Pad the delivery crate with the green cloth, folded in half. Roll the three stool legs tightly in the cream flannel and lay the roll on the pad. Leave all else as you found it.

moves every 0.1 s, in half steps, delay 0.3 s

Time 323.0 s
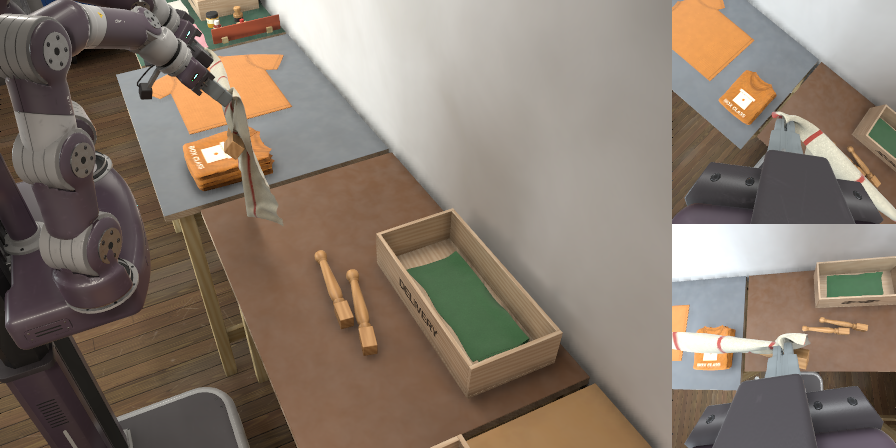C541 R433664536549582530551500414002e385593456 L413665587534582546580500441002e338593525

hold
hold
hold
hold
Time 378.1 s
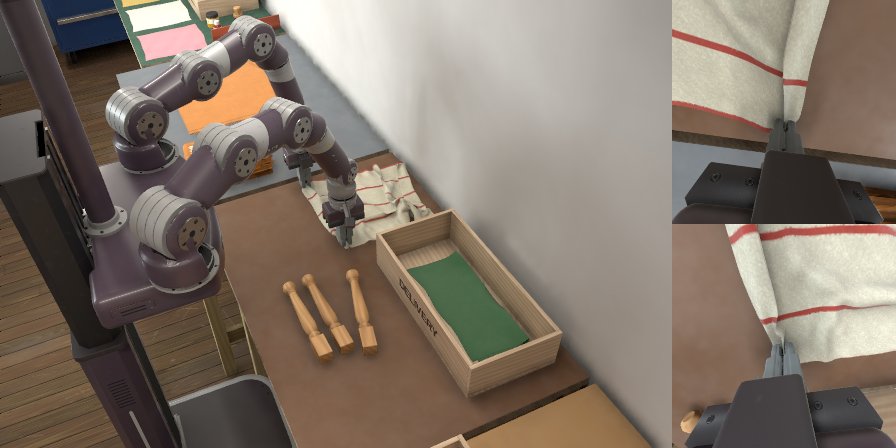C541 R487780548500600500593500536005e463666515 L460780612500600500407500463005e441658593

hold
hold
hold
hold
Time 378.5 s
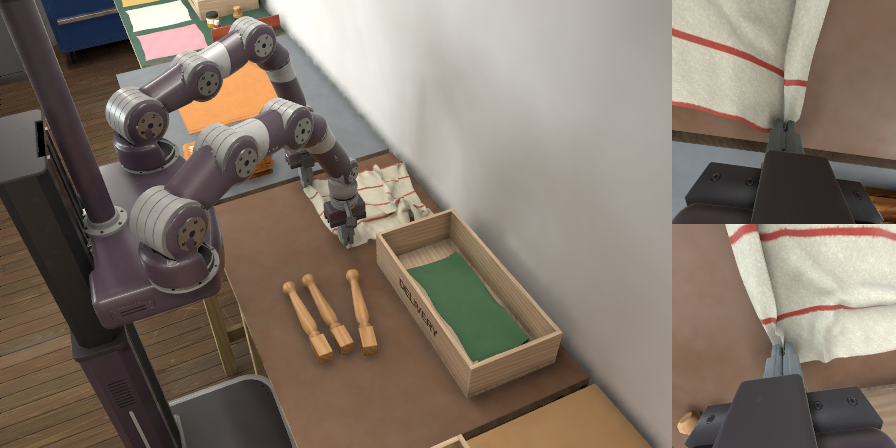C541 R488780548500600501593500536005e463667515 L461780612500600500407500463005e441658593

R494494493 L493494495
R485480490 L484482492
R473474485498500499495 L475474488500500500495
R464472482 L465474484
R449482476 L452482479
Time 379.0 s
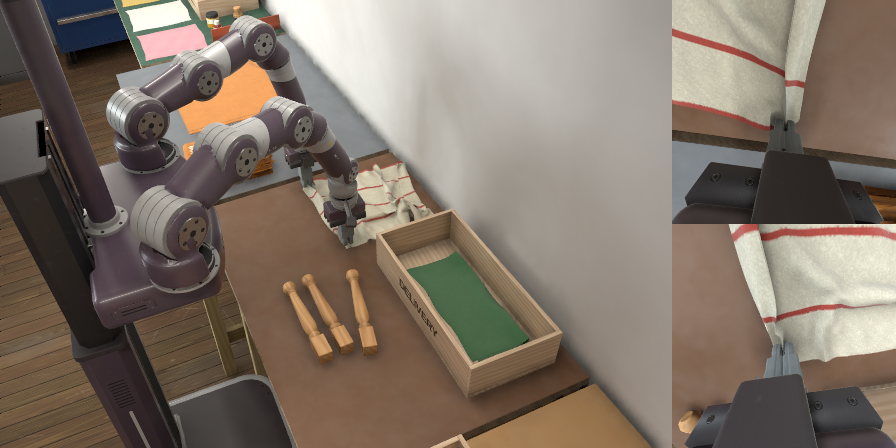C541 R487779548500600500593500536004e463664514 L459779612500600500407500463003e440656593

R438492472 L441492475
R432498469 L434498472
R431498469 L432498471
R427498467 L431498469
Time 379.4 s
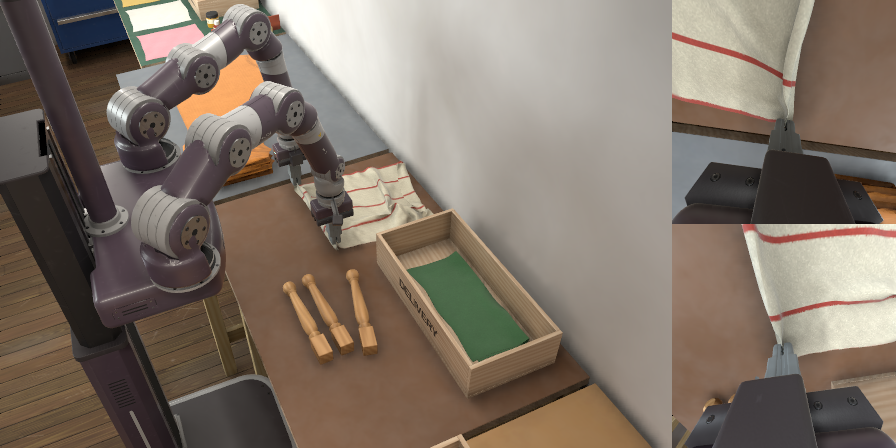C541 R477775543500600500593500536003e458656515 L450775608500600500407500463002e437650594

R428500465 L431498469
R428500465 L431498469
R428500465 L432498471
R429500468 L434500472
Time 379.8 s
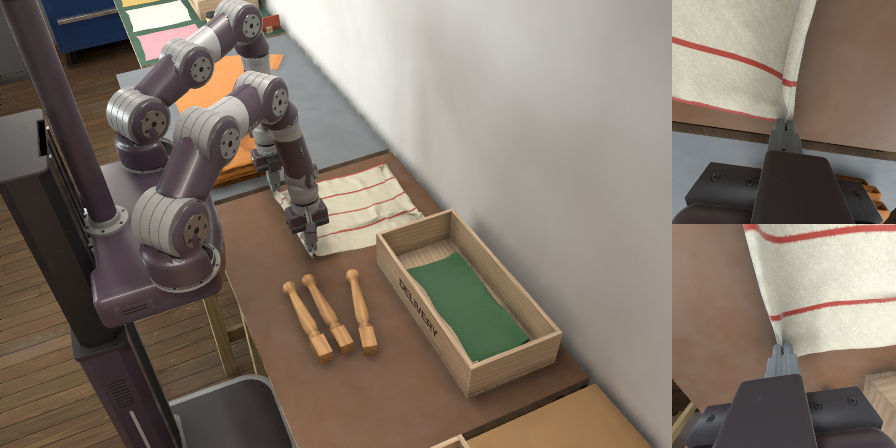C541 R462775537501600500593499536003e450651516 L435775602500600500407500463002e432648598

R434502470501498503500 L435500473
R444506474 L443504476
R451510477500500500500e473504520 L452508479e487510510
R458512481e475508520 L460512482e478520517
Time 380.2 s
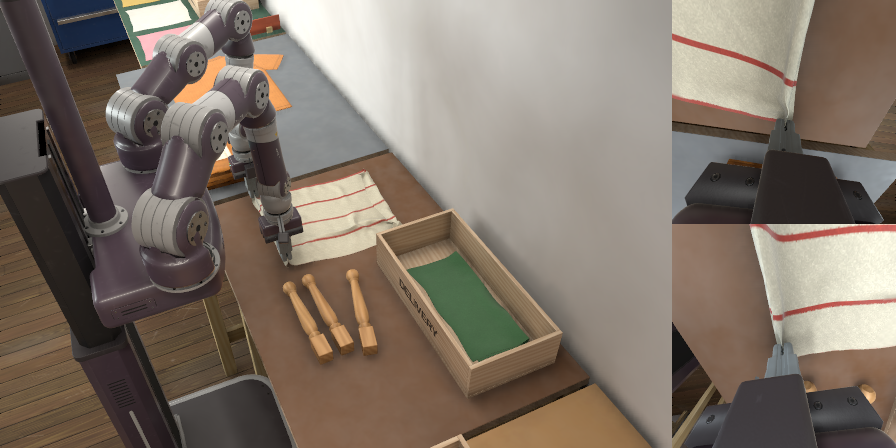C541 R447775530500600500593500536003e442649518 L421775596500600500407500463002e426648602

R465512484e479512515 L465512486e478522519
R480506490 L478506489
R493502495
R499500497
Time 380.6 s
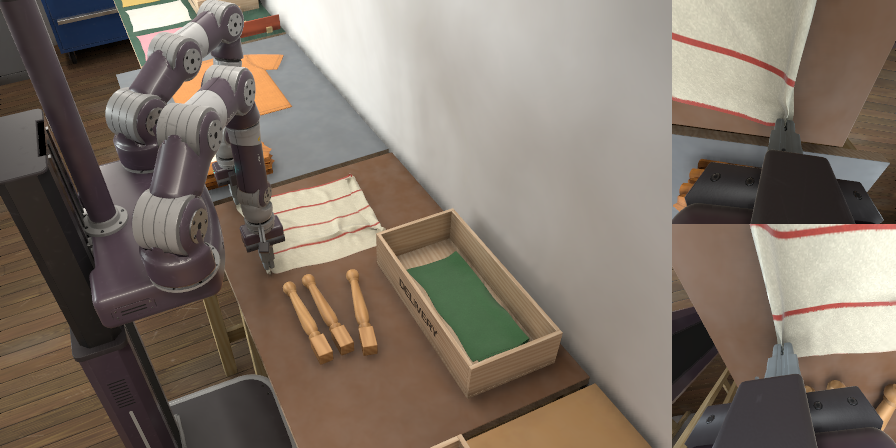C541 R437778526500600500593500536003e436650521 L412778592500600500407500463002e420652607

hold
hold
hold
R497502497 L494502498
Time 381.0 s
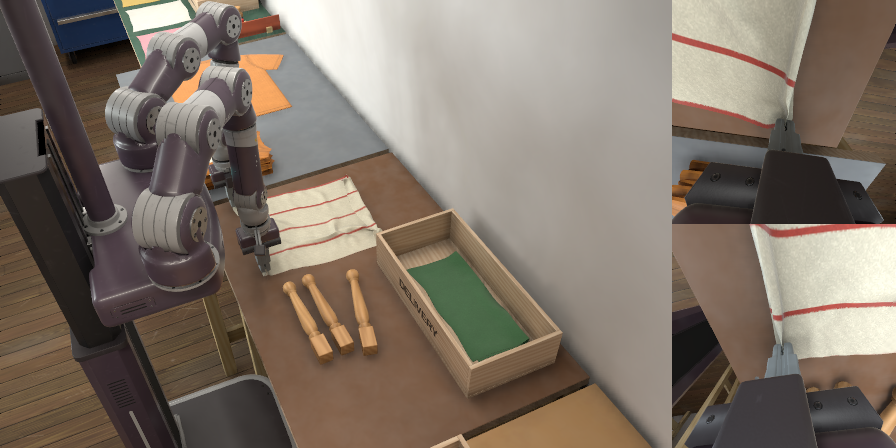C541 R437778526500600500593500536003e436650522 L411778592500600500407500463002e420653607

R493506495500500500510 L493502497500500500510
R490506494500500500508 L491502496502500501508
R488502493500500500514 L488500493502500501510
R486498492 L484498492
R483498493502500501520 L484498492500502500513
